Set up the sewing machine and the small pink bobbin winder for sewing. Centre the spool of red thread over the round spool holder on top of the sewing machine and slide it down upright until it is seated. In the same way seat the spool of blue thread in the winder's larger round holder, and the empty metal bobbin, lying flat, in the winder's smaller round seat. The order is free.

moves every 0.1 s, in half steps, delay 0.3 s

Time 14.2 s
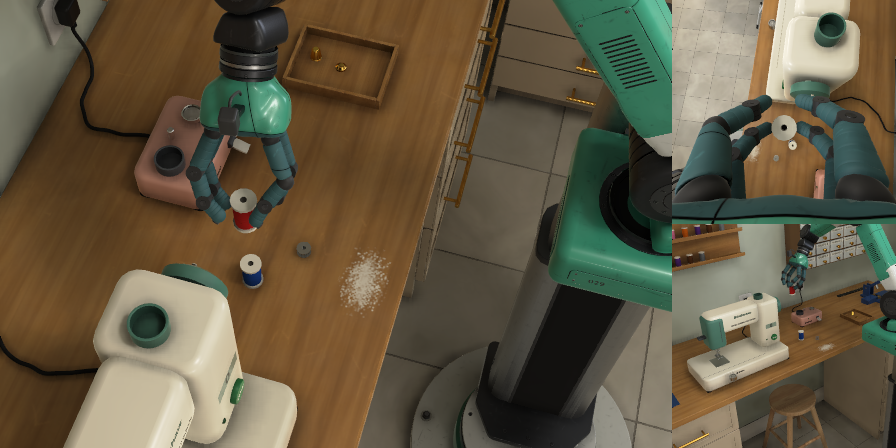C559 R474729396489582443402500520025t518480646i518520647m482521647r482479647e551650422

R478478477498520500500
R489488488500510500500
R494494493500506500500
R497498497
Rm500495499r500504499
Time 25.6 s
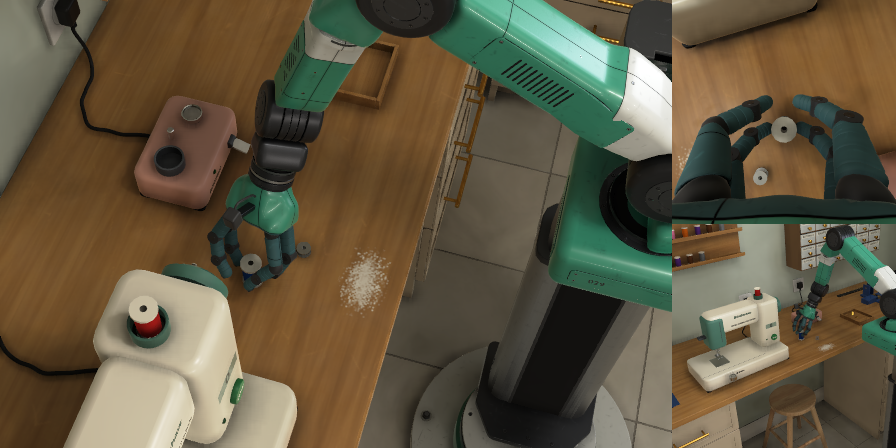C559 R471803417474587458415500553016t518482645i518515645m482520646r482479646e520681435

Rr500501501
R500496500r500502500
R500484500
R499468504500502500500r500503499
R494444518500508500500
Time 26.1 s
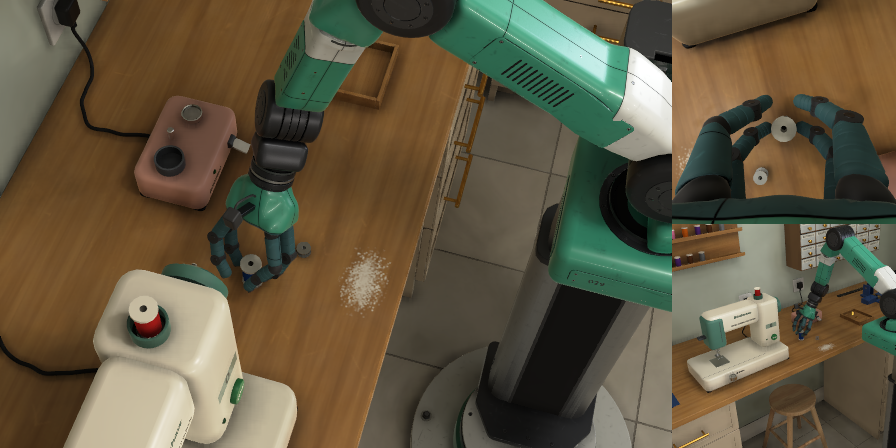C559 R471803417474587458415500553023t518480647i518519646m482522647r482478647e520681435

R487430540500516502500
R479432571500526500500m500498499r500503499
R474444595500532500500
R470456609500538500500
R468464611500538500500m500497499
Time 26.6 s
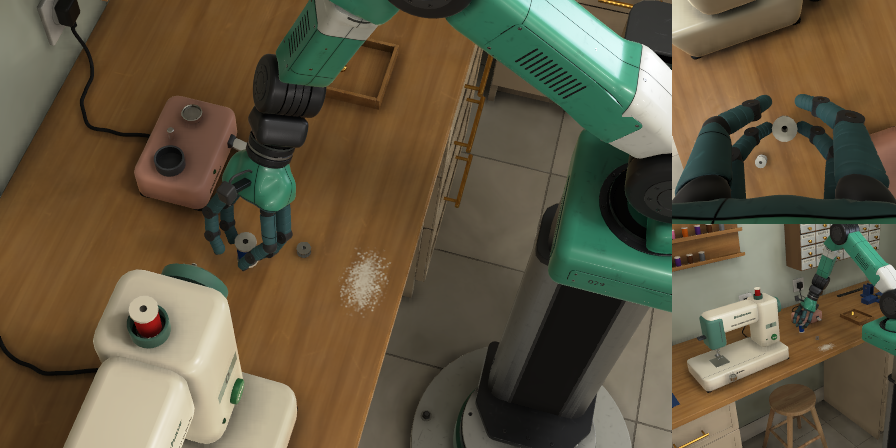C559 R470792422470587460419499559025t518479647i518520646m482522647r482479647e525674436

R469468613500540500500
R469470613500538500500r500503499
R472472602500536500500m500497499
R476476584502530500500m500496499
R482484558502522500500
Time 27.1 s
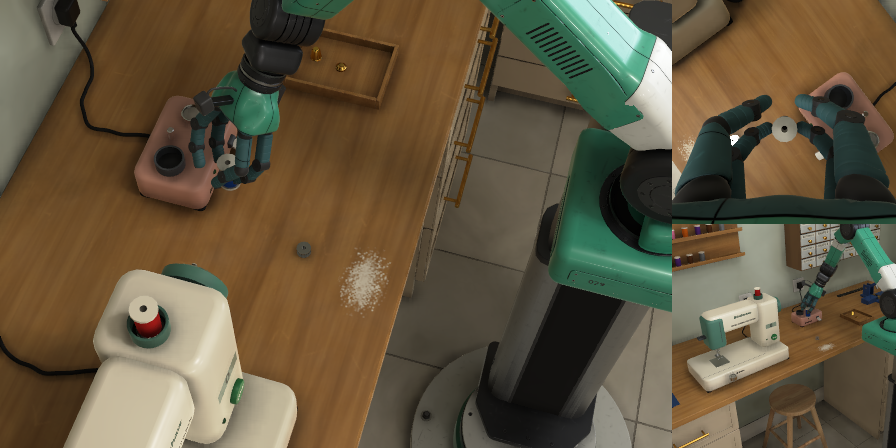C559 R462781449460587471441500581025t518479647i518520646m482522647r482479647e532670446

R488490536500514502500
R494496518500508502500
R499498511m500496499
R499498504r500504499
hold
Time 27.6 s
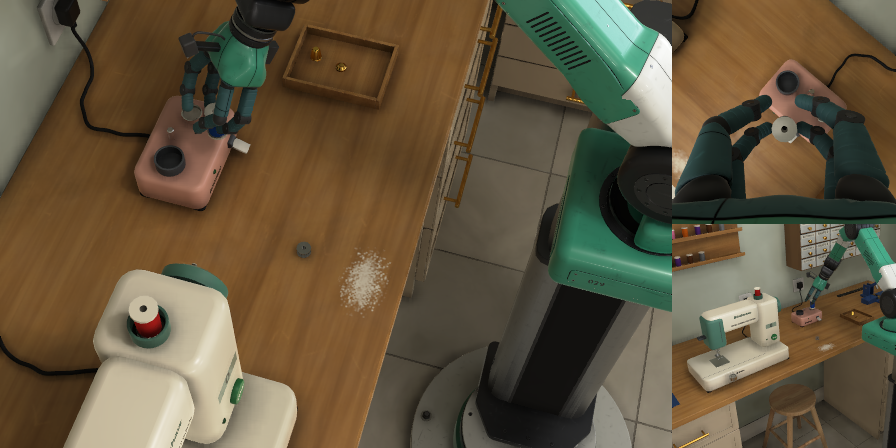C559 R457777465454587479458500591025t518479647i518520646m482522647r482479647e534671452

Rm500495499
R500500500
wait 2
R488500495
R474502488498500499500
R449504478
R433506470r500505499
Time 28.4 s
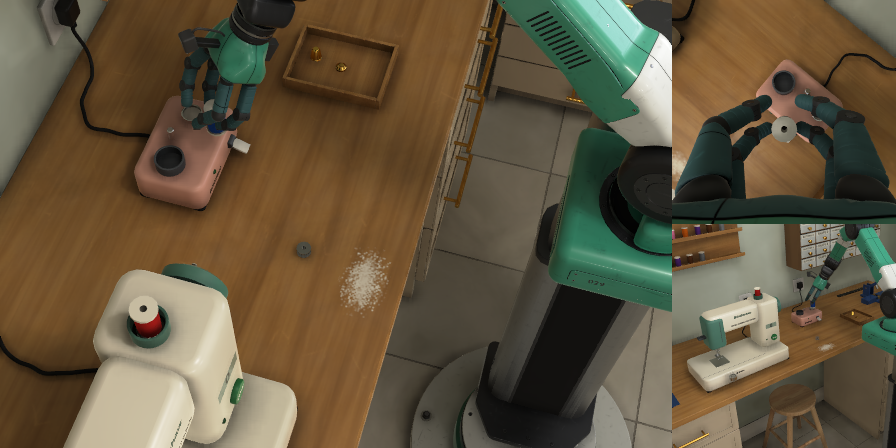C559 R457777466454587480459499591025t518479647i518520646m482521647r482479647e534671452

R425512465m500495499
R434520469
R458526482
R479528491
hold
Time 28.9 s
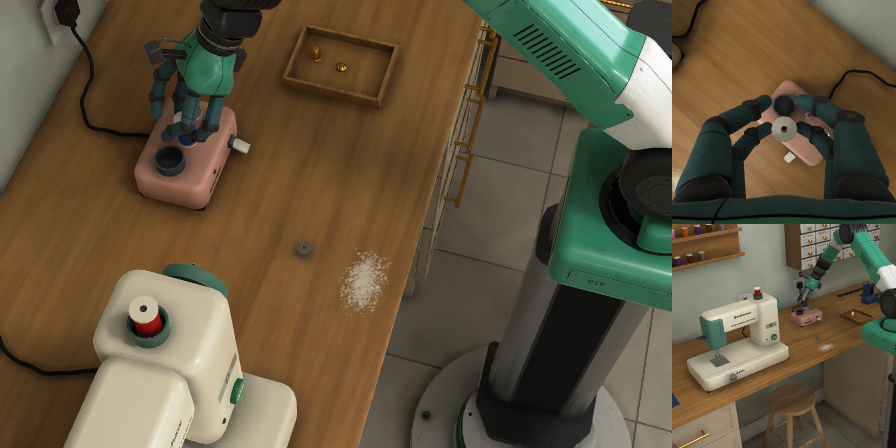C559 R445778461455587479459501591025t518479647i518520646m482521647r482479647e528677449

R500508500
R500502500502502500500
hold
R500500498500500500500
Rr500506498
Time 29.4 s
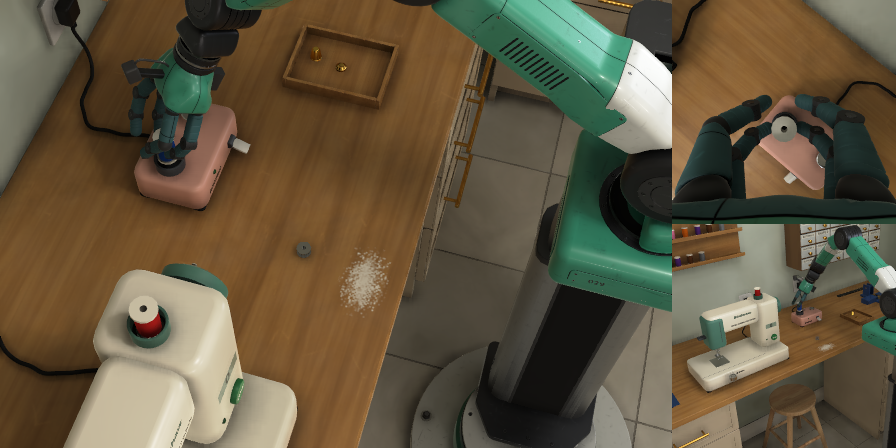C559 R439783458455587479459501591025t518479647i518520646m482521647r482479647e523683448

hold
R500502500
R502506500m500494498
R502510500
R500512500
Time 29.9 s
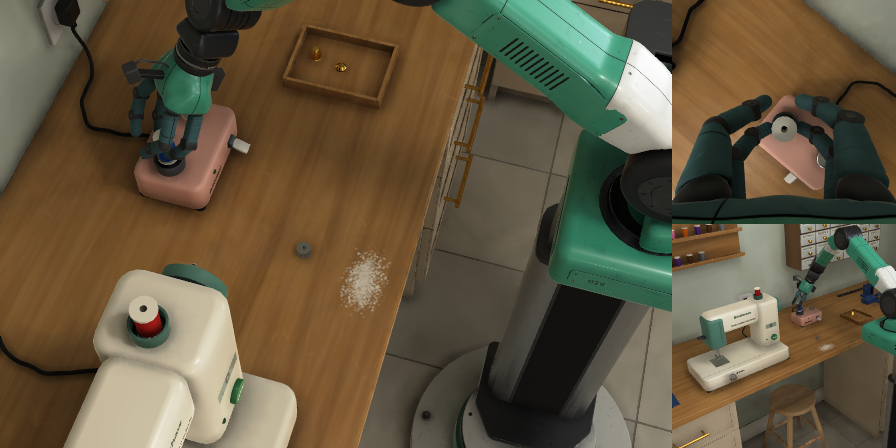C559 R439783458455587480459500591025t518479647i518520646m482521647r482479647e523683448

R500514500
R500512500r500506499
R500510500
R500508500
R500506500
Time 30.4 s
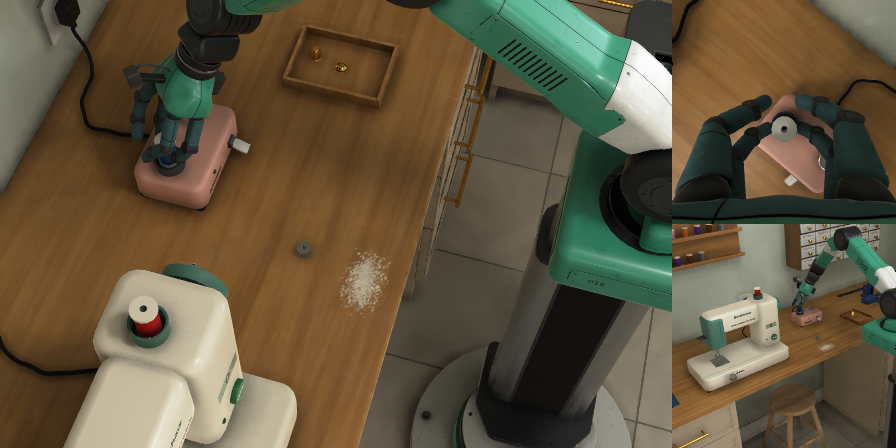C559 R440785458455587480459500591025t518479647i518520646m482521647r482479647e523684448

R500506500
R500506500r500506498
R500506500
R500506500
R500506500r500506498
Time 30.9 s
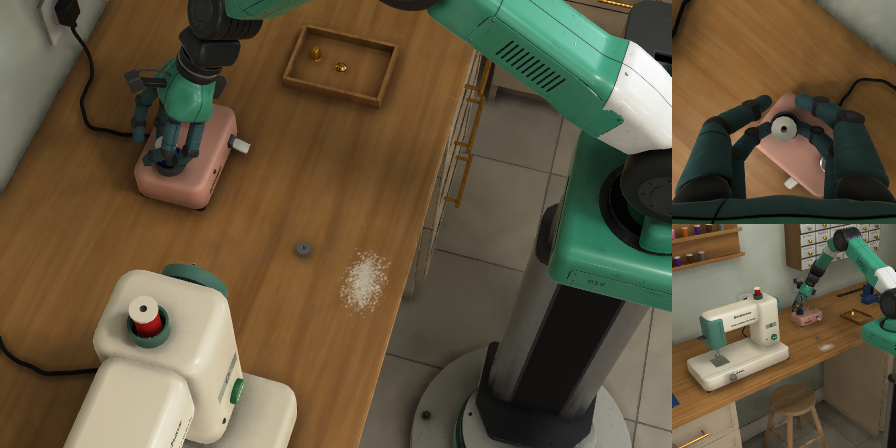C559 R440787458455587480459500591025t518479647i518520646m482521647r482479647e522685448

R500500500
hold
hold
hold
hold
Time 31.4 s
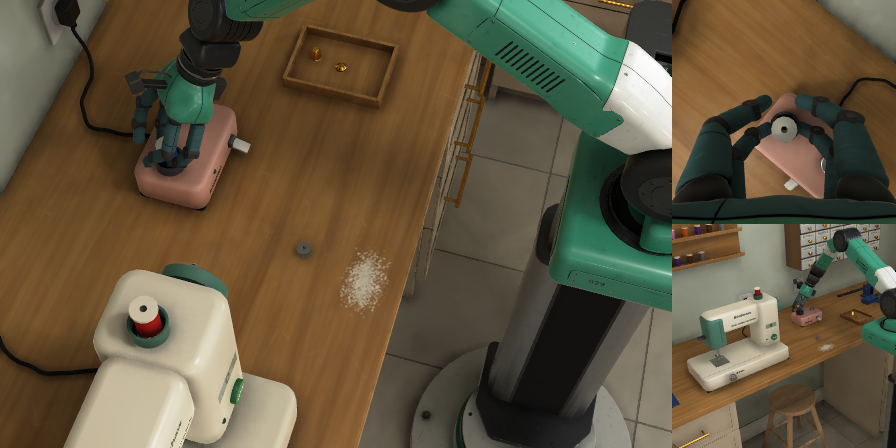C559 R440788458455587480459500591025t518479647i518520646m482521646r482479646e522685449

hold
Rt500495500i500505500m500499499r500501499
Rt500491500i500510500m500505499r500495499
Rm500506499r500494499
Rm500507500r500493499
Ri500502500r500495501
hold
Rm500502501r500498501
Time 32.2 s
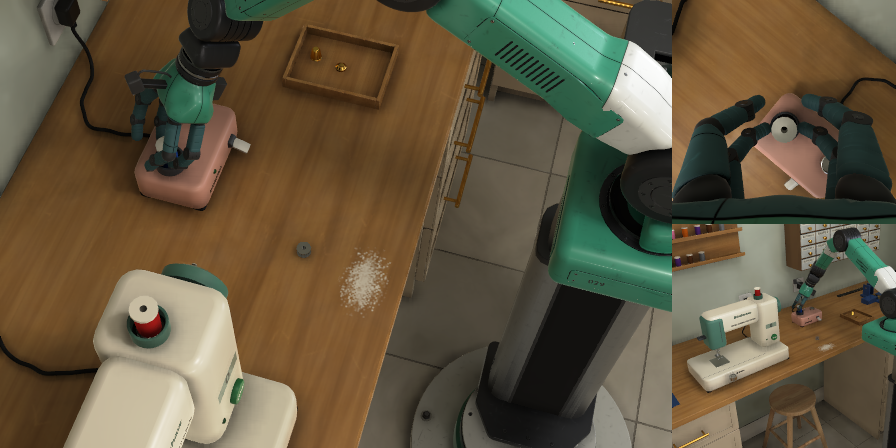C559 R440788458455587480459500591040t518472647i518528646m482524646r482476646e522685448

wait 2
R500486500
R503472497t500503500i500496500m500496500r500503500
R520452489500494500500t500504499i500495499m500494499r500505499
R541444475500486500500t500503500i500497500m500497500r500503500
R570464460500474500500t500504499i500495499m500494499r500505499
R592496446500466500500t500499500i500501500m500500501r500499500
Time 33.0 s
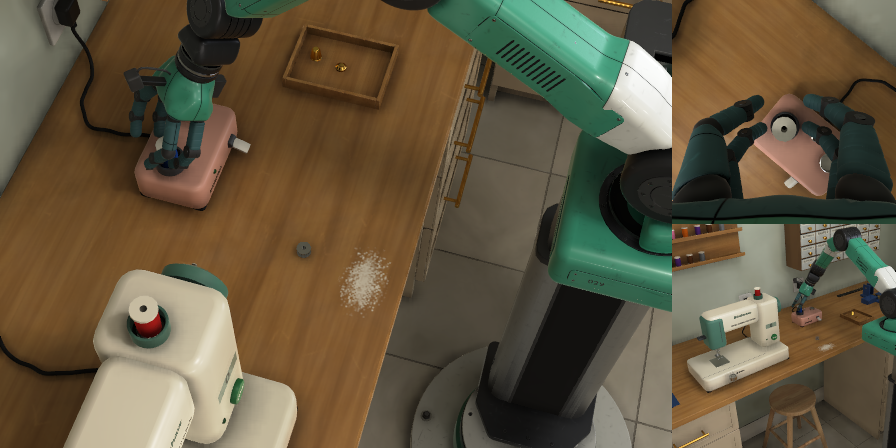C559 R440786458455587480459500591042t518471647i518529646m482529647r482471646e523684448

R600526440500464500500t500499500i500501500m500501500r500499500
R602534439500464500500i500502501
R604538439500462500500
R601538442500462500500
R597544443500464498500
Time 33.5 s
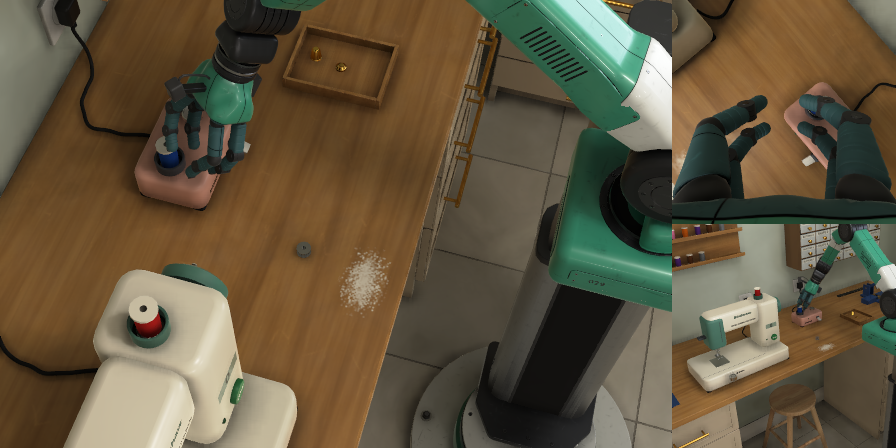C559 R456780448459587471442500581035t518474646i518525646m482525647r482474646e530672445

R592550446500466498500
R578560456500472500500
R562568466500478500500
R534558481500486498500
R516544490
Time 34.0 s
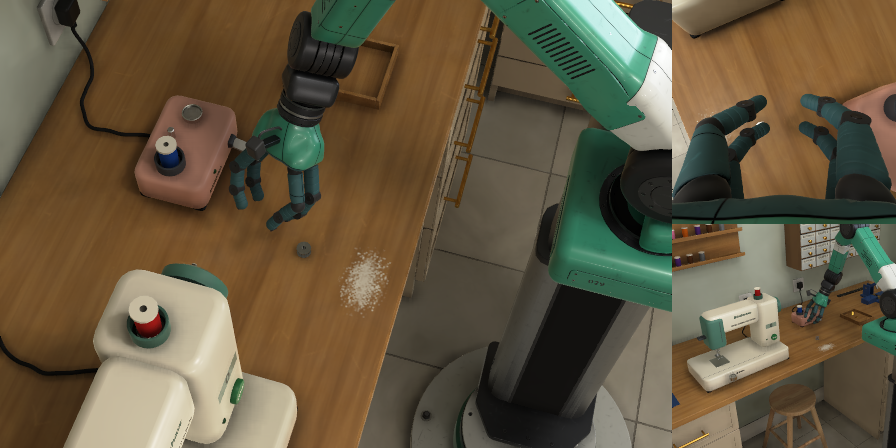C559 R481790433470587461420500561037t518474646i518527647m482526646r482474646e532669444

R503526497500498500500
R500516500
R498506500
hold
R500502500
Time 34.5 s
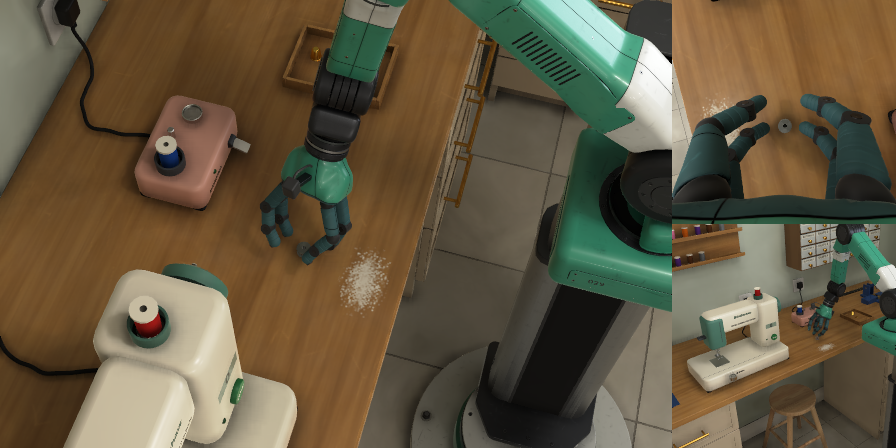C559 R489802428474587457414500552037t518474646i518526647m482526646r482474646e527676446

hold
hold
hold
hold
R500504500
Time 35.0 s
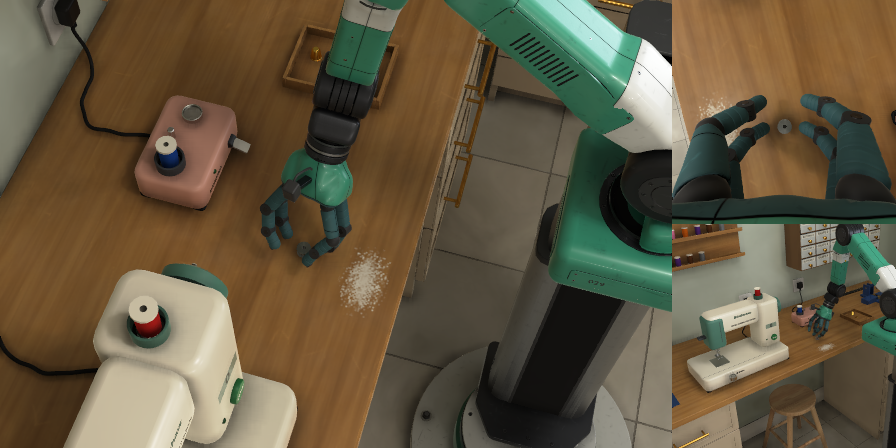C559 R489804428474587457414500552037t518474646i518526647m482526646r482474646e526677446

R500508500
R500512500
R500512500
R502512500
R502512500
R500512500
R500510500
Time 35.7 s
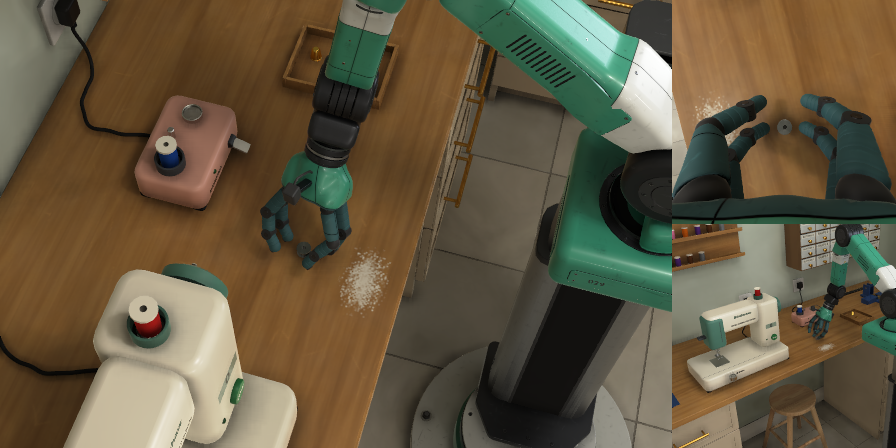C559 R489806428474587457414500552037t518474646i518526647m482526646r482474646e525679447

R500508500
R500506502
R500506502
R500506500
R500506500
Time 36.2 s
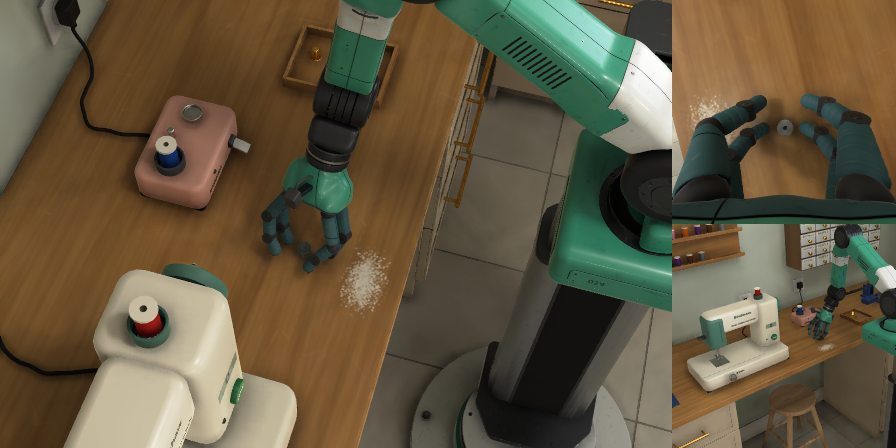C559 R489808428474587457414500552037t518474646i518526647m482526646r482474646e524681447

R500500500r500500501
hold
hold
hold
hold
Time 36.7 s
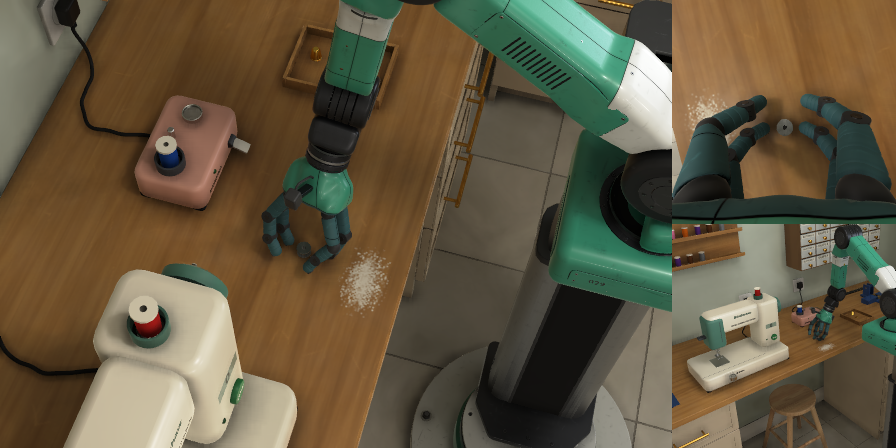C559 R489809428474587458414500552037t518474646i518526647m482526646r482474646e524682447

hold
R500500498
R500498498t500505500i500494500m500495500r500505500
Rt500510500i500490500m500490500
Ri500495500r500505500
Rt500504500i500495500m500496500r500505500
Rt500502500i500497500m500497500r500505500
Ri500496499m500497499r500503499
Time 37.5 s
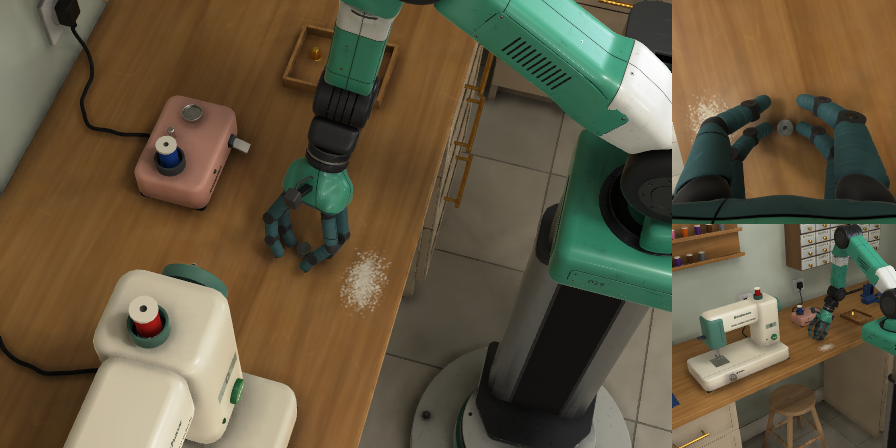C559 R489809428474587457414500552024t518480646i518520647m482520646r482478647e524681447

Rt500506498i500491497m500491497r500508497
Rt500509497i500486495m500486495r500513495
Rt500509497i500487495m500485495r500514495
Rt500496502i500506502m500501501r500501501
Ri500510504
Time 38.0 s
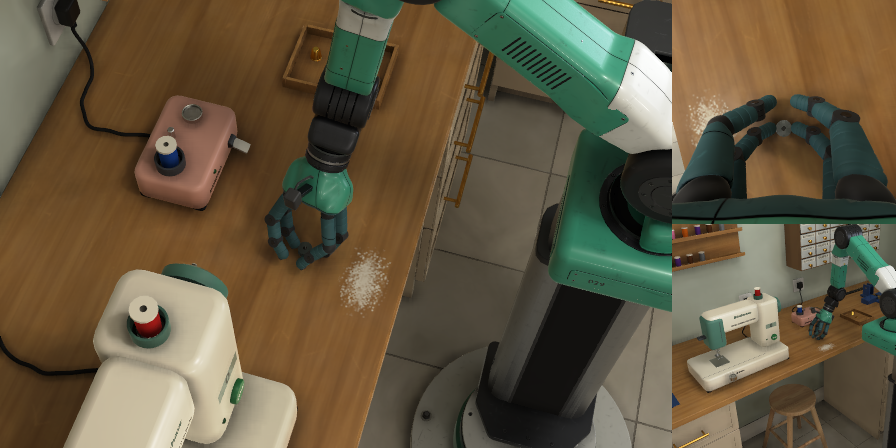C559 R489809428474587457414500552010t518486645i518513645m482516646r482483646e524681447

Rr500502501
hold
hold
R500488500r500503499
R499472502
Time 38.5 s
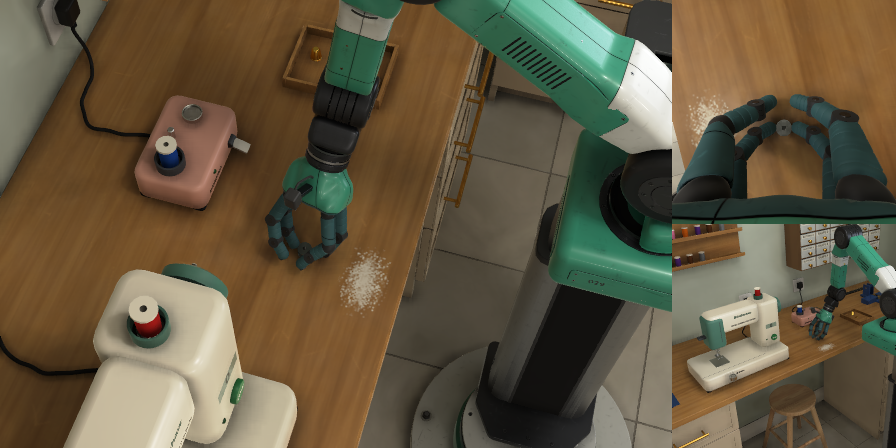C559 R489809428474587457414500552014t518485646i518515646m482517647r482482647e524681447

R492450517500506500500
R483434537500512500500m500498500r500503499
R469434566500522500500
R458446587500530500500m500497499
R451462601498536499500r500503499
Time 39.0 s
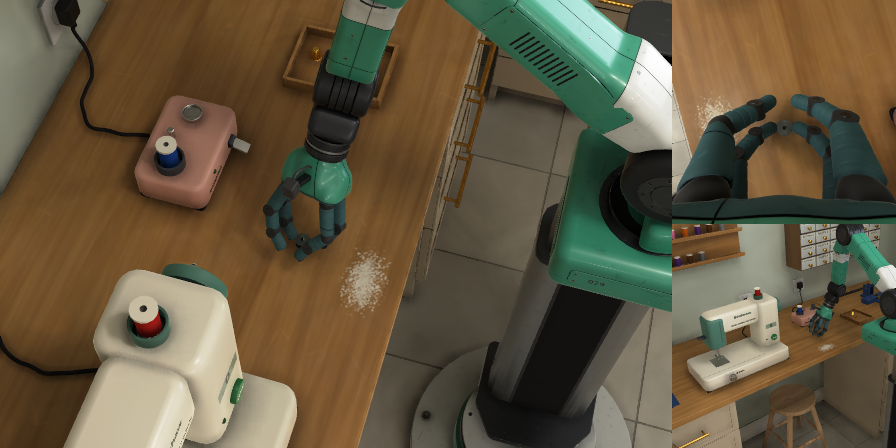C559 R489804429474587458415500552015t518484647i518516646m482518647r482483647e527677447

R447470608500538500500
R447474610500538500500m500497499r500503498
R449476608500536500500m500496499
R449476608500536500500
R448476606500538500500
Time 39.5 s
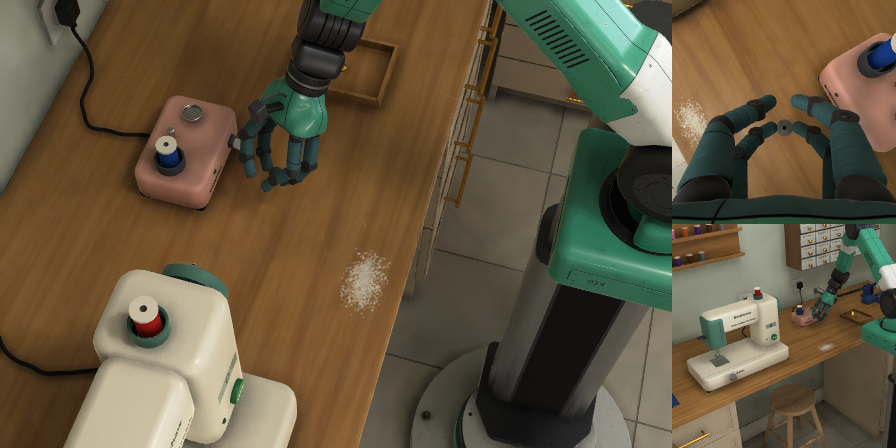C559 R478791453463587466432500574015t518484647i518516646m482517647r482484647e534672453

R453476599500536500500
R461482582500530500500
R471488559502520501500m500496498
R481490538502514501500m500495498
R490494519
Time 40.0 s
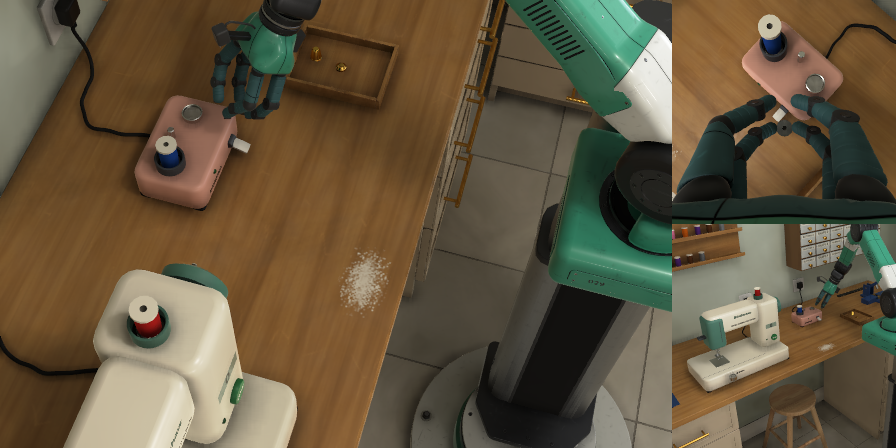C559 R466785478456587478457501590015t518484647i518516646m482517647r482483646e536675461

R495498512500504500500r500504500
R497500505500502500500
hold
Rr500505499
R500500500
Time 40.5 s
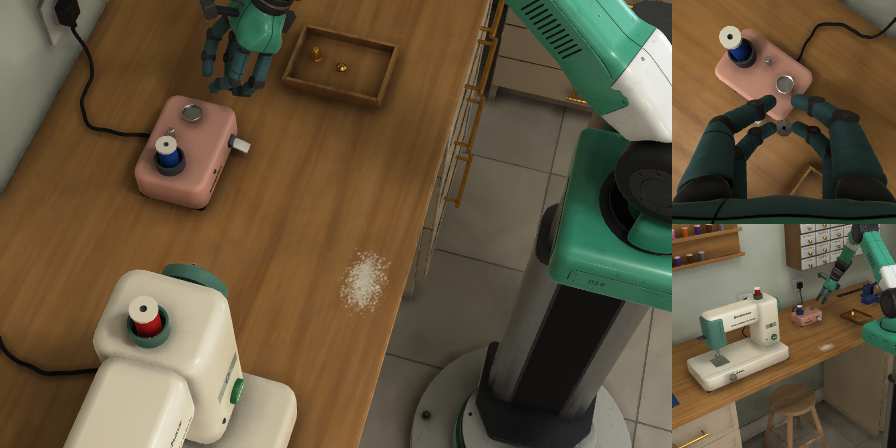C559 R462783486453587482465500594015t518484647i518516646m482516646r482483646e536678464

hold
Rr500505498
Rm500495499
R495500497t500498500i500502500m500497499r500503498
R484502494
R466502486m500498499
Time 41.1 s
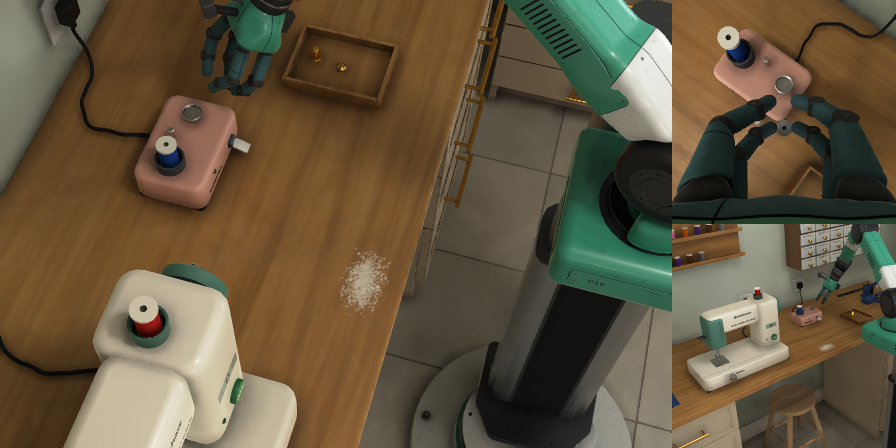C559 R462783486453587483466500594015t518484647i518516646m482516646r482483647e536678464

R443504479
R434510475r500502499
R436522477
R453528485m500498499
R475528492
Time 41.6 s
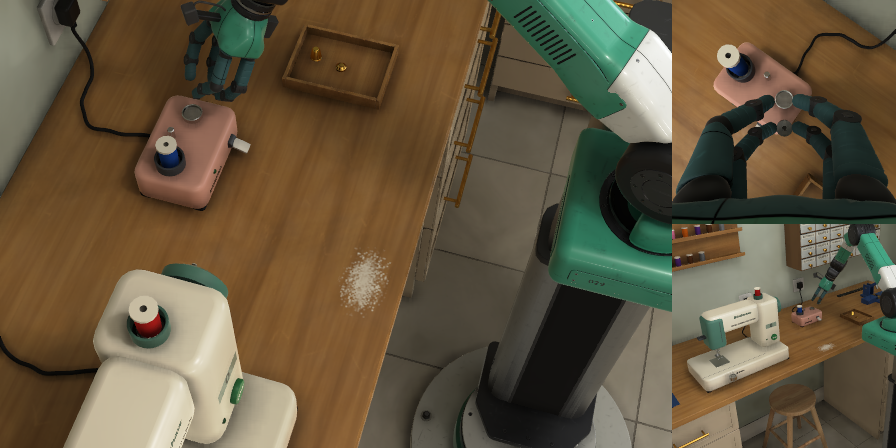C559 R454784483453587483465500594019t518482647i518517646m482517647r482483646e533680462

R491522496
R498514499
R500508500r500501499
R500504502m500499500
R500502502r500501500
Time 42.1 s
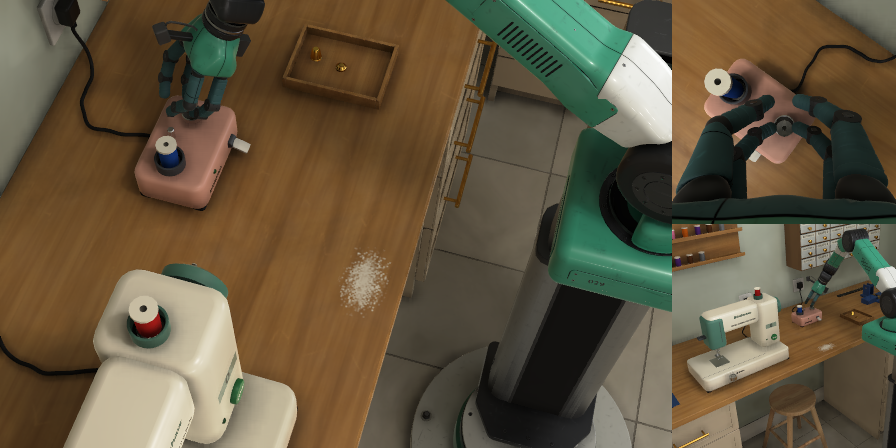C559 R446790480454587483465500594019t518482647i518517647m482517646r482483646e526688460

hold
hold
hold
hold
R500502500r500501500
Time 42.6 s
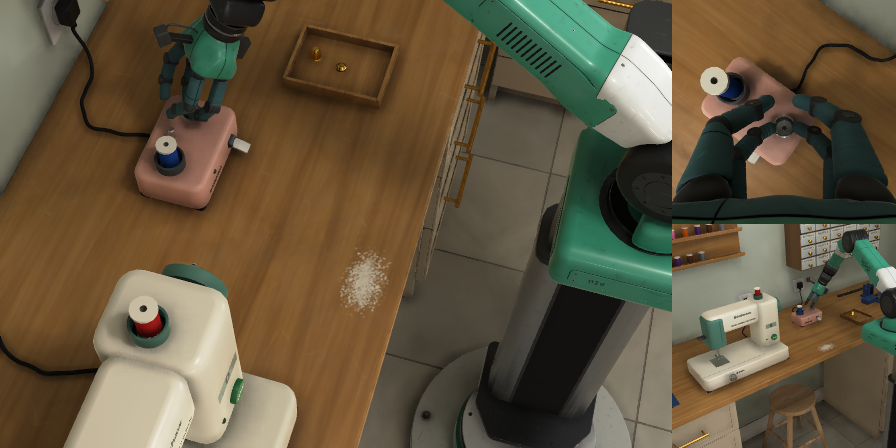C559 R446791480453587483466500594019t518482647i518517647m482517646r482483646e526689461

R500504498502500500500
R500506498
Rm500499500
R500504500
R500506502
hold
R500506500
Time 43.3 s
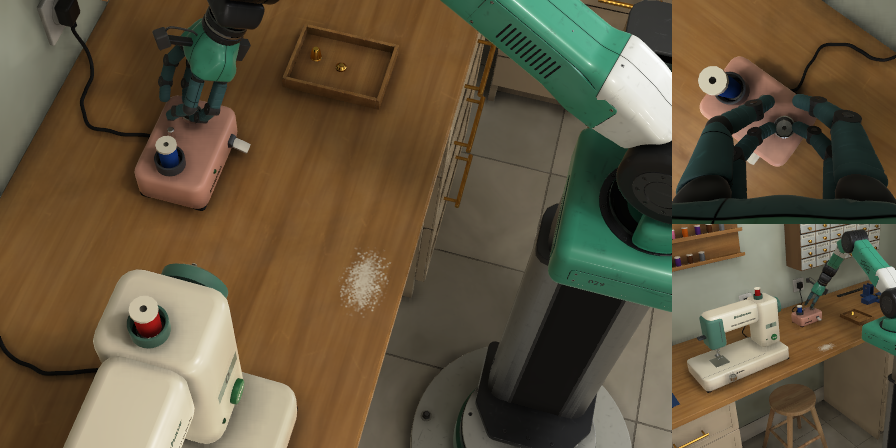C559 R446792480454587483466500594019t518482647i518517647m482517647r482482647e525689460

R500504500
R500506500
R500500500m500500499
hold
hold
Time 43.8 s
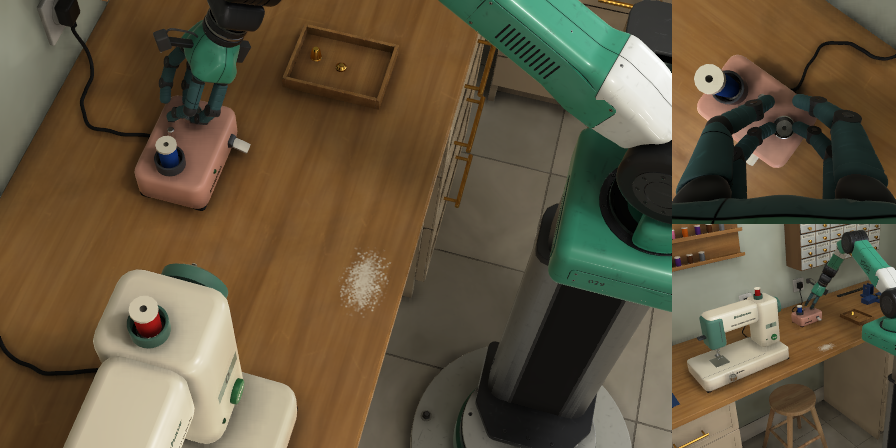C559 R446793480453587483466500594019t518482647i518517647m482518647r482483646e525690461

Rm500499500r500500501
hold
hold
hold
Rt500493500i500507500m500506500r500493499
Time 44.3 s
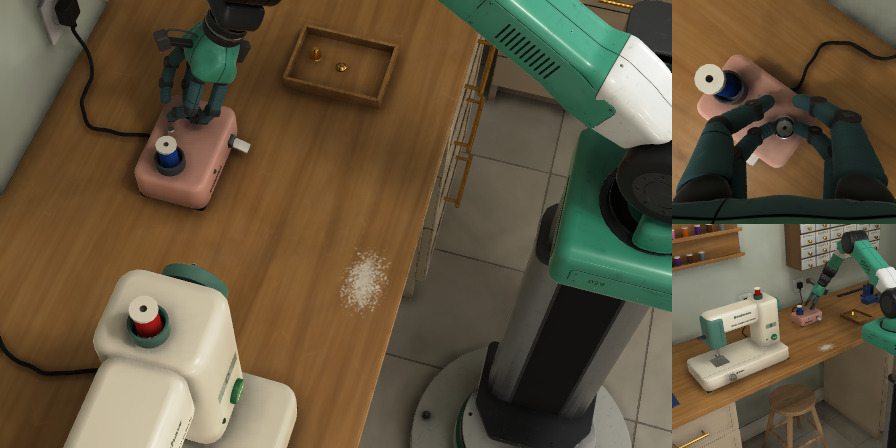C559 R446793480454587483466500594019t518482647i518517647m482518646r482483646e525690461

Rm500507500r500491499
Rt500495500
Ri500502500m500503500r500497500
hold
Rr500501500
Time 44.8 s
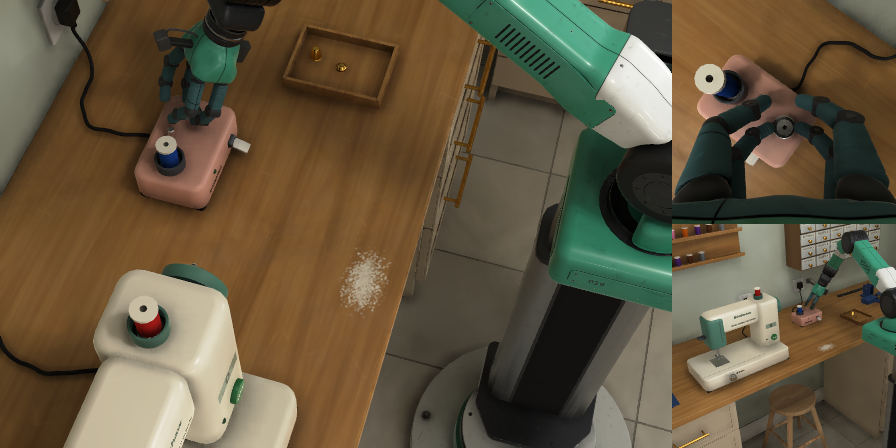C559 R446793480454587483466500594025t518479647i518520647m482520646r482480647e525690461

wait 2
R506488499
R513472495
R528444489
R541422482t500494500i500506500m500506500r500494500
R556408476t500482500i500518500m500518500r500482500
R569410470t500471500i500529500m500529500r500471500
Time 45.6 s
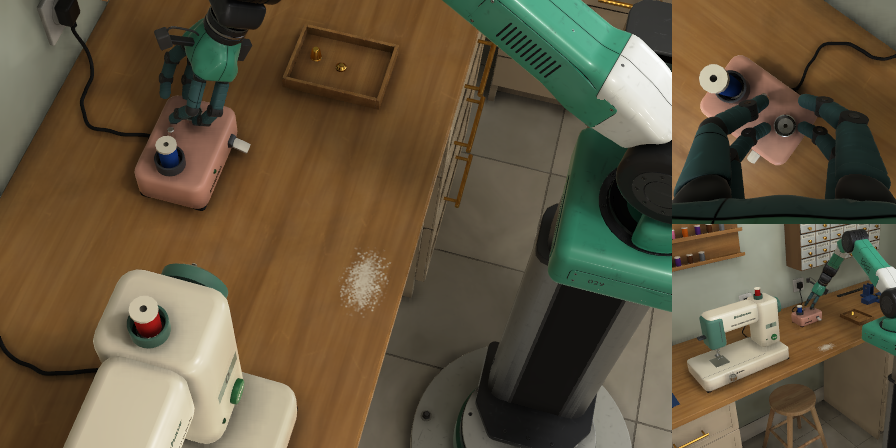C559 R447791480453587483466500594032t518476647i518524647m482525646r482475646e526688460

R582436465t500465500i500536500m500536500r500464500
R586470464t500467499i500532500m500531500r500469500
R571500470t500480499i500523499m500523499r500477499
R547512480
R524514490t500497500
